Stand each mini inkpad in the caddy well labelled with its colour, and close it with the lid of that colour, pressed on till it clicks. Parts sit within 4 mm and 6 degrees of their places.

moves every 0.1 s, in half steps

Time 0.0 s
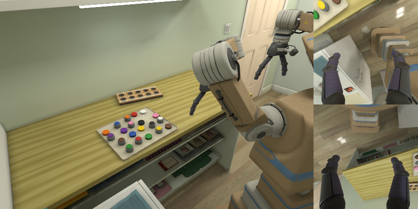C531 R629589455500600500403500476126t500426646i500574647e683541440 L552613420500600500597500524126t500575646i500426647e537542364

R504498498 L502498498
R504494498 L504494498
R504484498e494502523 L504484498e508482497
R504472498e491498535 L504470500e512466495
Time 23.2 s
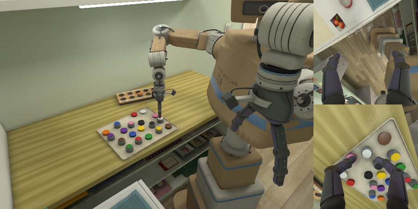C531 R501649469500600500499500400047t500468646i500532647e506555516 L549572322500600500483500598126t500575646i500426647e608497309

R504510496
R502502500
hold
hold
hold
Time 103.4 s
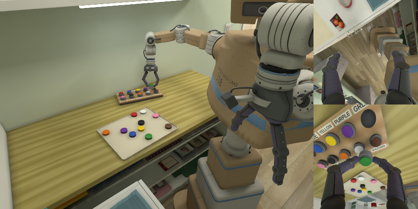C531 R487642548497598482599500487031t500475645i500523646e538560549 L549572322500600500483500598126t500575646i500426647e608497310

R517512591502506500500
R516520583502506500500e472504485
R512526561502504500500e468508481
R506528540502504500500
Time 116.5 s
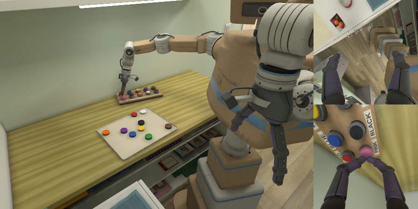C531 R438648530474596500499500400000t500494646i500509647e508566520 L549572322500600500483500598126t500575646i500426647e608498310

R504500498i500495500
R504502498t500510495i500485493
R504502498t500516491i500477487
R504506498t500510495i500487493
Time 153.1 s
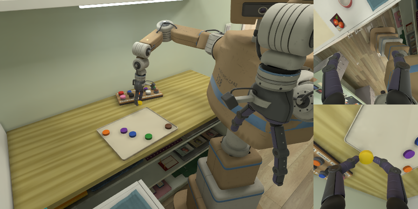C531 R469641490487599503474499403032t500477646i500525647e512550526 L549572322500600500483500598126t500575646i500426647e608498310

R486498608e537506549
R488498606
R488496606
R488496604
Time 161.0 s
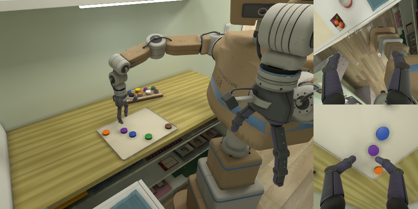C531 R452647454499600500481500402048t500467646i500532647e499559479 L549572322500600500483500598126t500575646i500426647e608498310

R500534458500498498500
R500528476
R501520490
R502510498
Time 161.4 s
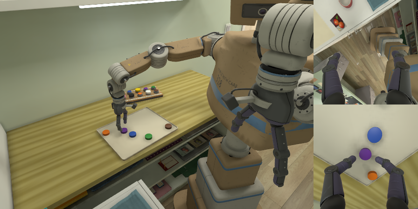C531 R451653449500600500482500402048t500467646i500532647e501566466 L549572322500600500483500598126t500575646i500426647e608498310

hold
R504498504
hold
hold
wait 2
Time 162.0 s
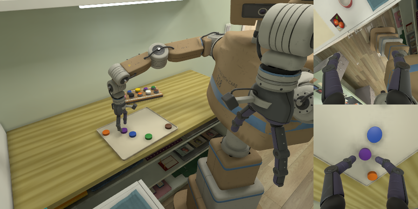C531 R451653449500600500482500402048t500467646i500532647e501566466 L549572322500600500483500598126t500575646i500426647e608498310

R505498506
R507498507
R507498507
hold
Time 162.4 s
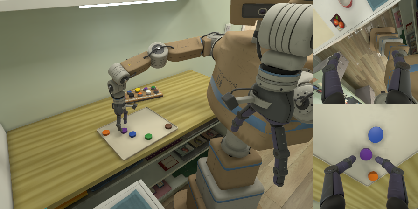C531 R451653449500600500481500402048t500467646i500532647e501566467 L549572322500600500483500598126t500575646i500426647e608498310

hold
hold
R504518504500498500500
R504534504t500505500i500495500
R504532502
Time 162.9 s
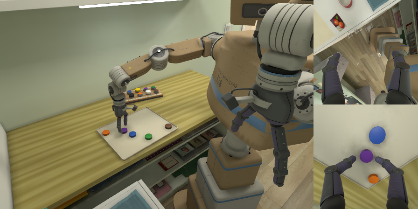C531 R451657449500600500482500402046t500468646i500531647e501570465 L549572322500600500483500598126t500575646i500426647e608498310

R504518502t500505500i500495500
R504508504t500505500i500494500
Rt500505500i500495500
Rt500505500i500495500
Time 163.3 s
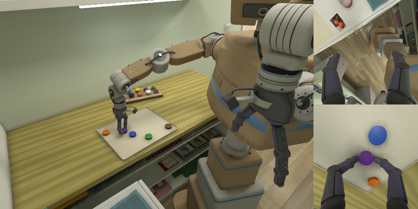C531 R451660449500600500483500402036t500474646i500527647e502572464 L550572322500600500483500598126t500575646i500426647e608498310

R507500505t500502499i500495499
R507490505t500507498i500488497
R505476506t500512496i500480494
R505454510t500513495i500480493
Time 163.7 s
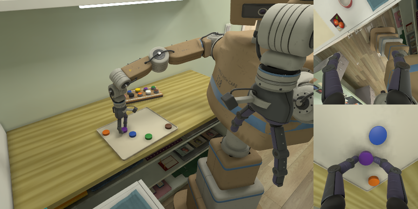C531 R451658449500600500482500402033t500475646i500525647e501570465 L549572322500600500483500598126t500575646i500426647e608498310

R510440519t500514495i500480493
R515438547e484446580
R519440572e486438604
R525456590e497452611
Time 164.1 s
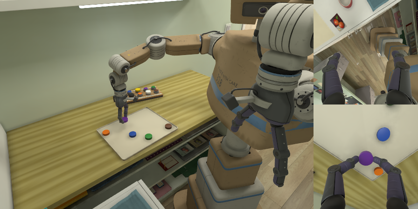C531 R453645458499600500482500402032t500476646i500525646e498558482 L549572322500600500482500598126t500575646i500426647e608497310

R528474600e508472604
R526484602
R524490604
R524494606
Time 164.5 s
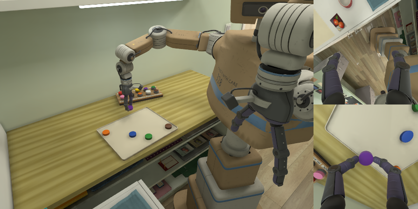C531 R458641480500600500482500402032t500476646i500525646e502553505 L549572322500600500483500598126t500575646i500426647e608497309

R524496604
R524498606
R524498602
R524498602
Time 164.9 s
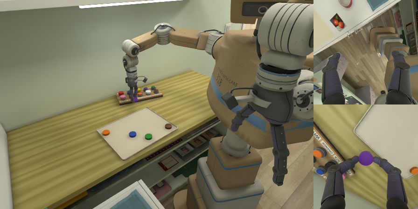C531 R462641500500600500482500402032t500476646i500525646e509553522 L549572322500600500483500598126t500575646i500426647e608497309

R524498604
R524496602e532494541
R524496604
R524498604
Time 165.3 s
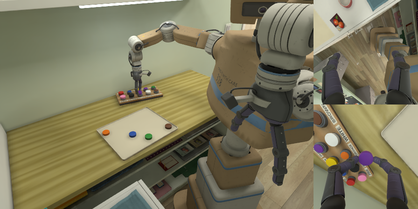C531 R468641525500600500482500402032t500476646i500525646e517552533 L549572322500600500483500598126t500575646i500426647e608498310

R524500602
R522504602
R522508600
R520514586
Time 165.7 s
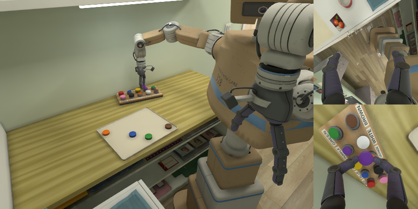C531 R472643546500600499482499402032t500476646i500525646e522555537 L549572322500600500483500598126t500575646i500426647e608497310

R517520571
R513522549
R509522529
R505514514
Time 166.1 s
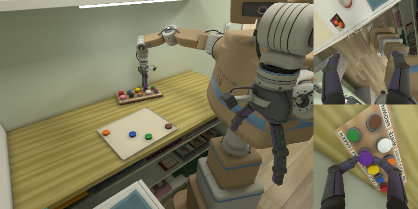C531 R475648560500600500482500402032t500476646i500525646e521559537 L549572322500600500483500598126t500575646i500426647e608497310

R505506506
hold
R502498500
hold
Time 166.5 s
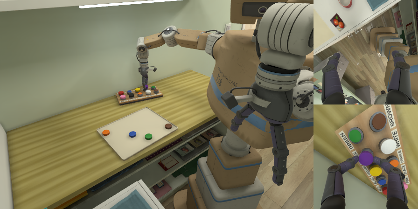C531 R475650561500600500482500402032t500476646i500525646e520560536 L549572322500600500483500598126t500575646i500426647e608497310

hold
hold
hold
R504496496
R501496492
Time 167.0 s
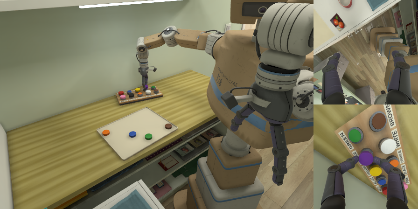C531 R475650561500600500482500402032t500476646i500525646e520560536 L549572322500600500483500598126t500575646i500426647e608497310

R501494492
hold
hold
R504502500
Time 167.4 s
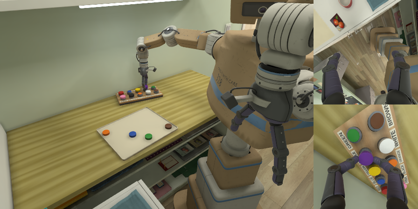C531 R475650560500600500482500402032t500476646i500525646e521560536 L549572322500600500483500598126t500575646i500426647e608497310

R504506500t500509498i500486496
R504508498t500503499i500495499
R504508498t500499500i500501500
R504506500t500497500i500503500
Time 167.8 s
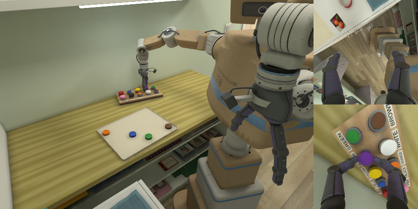C531 R475652560500600500482500402035t500474646i500526647e520561536 L549572322500600500483500598126t500575646i500426647e608497310

Rt500496500i500504500
hold
R504494498
R504484498t500499500
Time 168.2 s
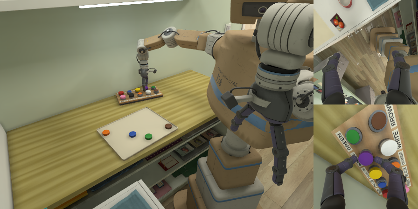C531 R475652560500600500482500402042t500471646i500529647e520561536 L549572322500600500483500598126t500575646i500426647e608497310

R502474498t500505500i500495500
R502476498t500505500
R504482498t500505500i500495500
R504488498t500505500i500495500
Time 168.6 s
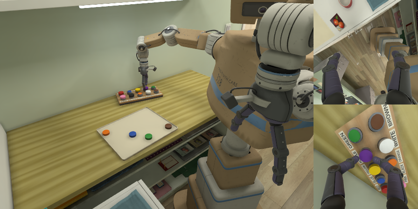C531 R475648560500600500482500402033t500475646i500525647e521559537 L549572322500600500483500598126t500575646i500426647e608497310

Rt500505500i500495500
Rt500505500i500495500
Rt500505500i500495500
Rt500505500i500495500
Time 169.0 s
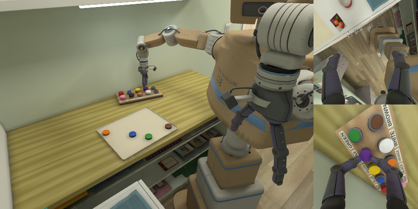C531 R475648560500600500482500402022t500481646i500519647e521559537 L549572322500600500483500598126t500575646i500426647e608497310

Rt500505500i500495500
Rt500505500i500495500
Rt500505500i500495500
Rt500505500i500495500
